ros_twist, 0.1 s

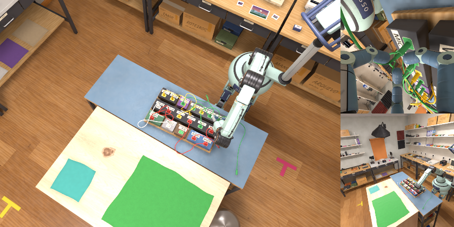R 403 -39 91, -70 -28 -66, 61 -72 -34, 24, tips 0 -21 133, 16 9 132, -17 10 132. Base. Camera 1089 -24 1626, -34 -18 -92, -51 86 2

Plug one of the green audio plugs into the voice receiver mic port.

twist: {linear: {x: 0.063, y: 0.029, z: 0.104}, angular: {x: 0.00, y: -0.05, z: 0.00}}
gripper: {position: 0.025}
thumb: {thumb_x: 0.000, thumb_y: 0.000, thumb_z: 0.000}
index: {index_x: 0.000, index_y: 0.000, index_z: 0.000}
middle: {middle_x: 0.014, middle_y: -0.004, middle_z: 0.004}
cmd_vel: {linear: {x: 0.000, y: 0.000}, angular: {z: 0.00}}
